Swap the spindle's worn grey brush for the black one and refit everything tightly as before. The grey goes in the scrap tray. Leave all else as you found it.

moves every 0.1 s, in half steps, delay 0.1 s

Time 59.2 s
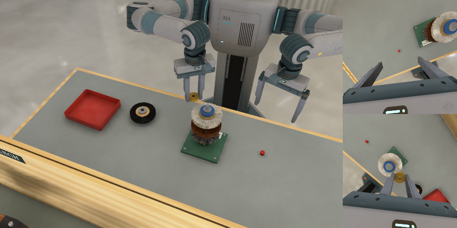C548 R513705450500600500403500477036e468658518 L586708435499600501421499562127e664652470

R376550509500514500500 L383488532
R392576509500514502500 L372486535e382478490
R408594510500512502500 L368488536e376480495
R422608509500510500500 L368486536
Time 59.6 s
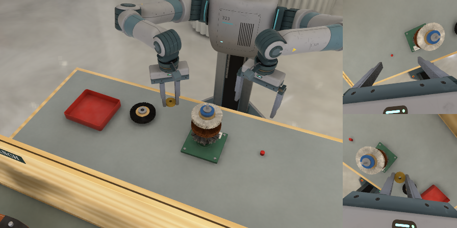C548 R493714452500600500401500485036e455663525 L567706440500600501421499562127e649649468

R430614507500510500500 L368486536498500500500
R435618505500510500500 L370486537
R437618505500510500500 L372490535e371496513
R434618507500510500500 L386508533e385506512
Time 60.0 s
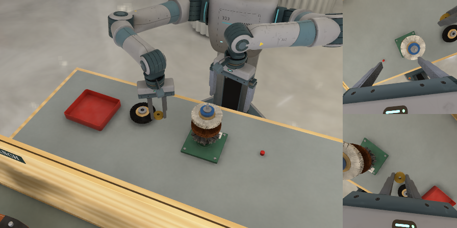C548 R481733452500600500400500491036e446674529 L545704445500600500421500562127e629646468

R439616506500508500500 L403530527e406518507
R449614505500508502500 L439556520e442532496
R463612503500508502500 L470574510e472538486
R481606503 L494584503e495542479
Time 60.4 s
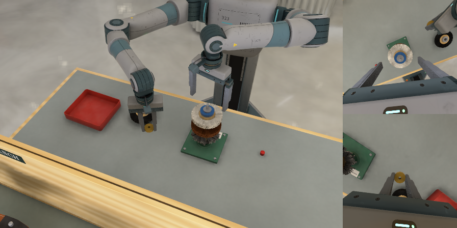C548 R471753453500600501400500496036e441685532 L529709450501600500421500562127e612648470

R494596501498506500500e496562499 L502586502e501544478
R500578502 L504586503e501546478
R500562502 L502586502e501546480
R502536502 L502586502e499550480
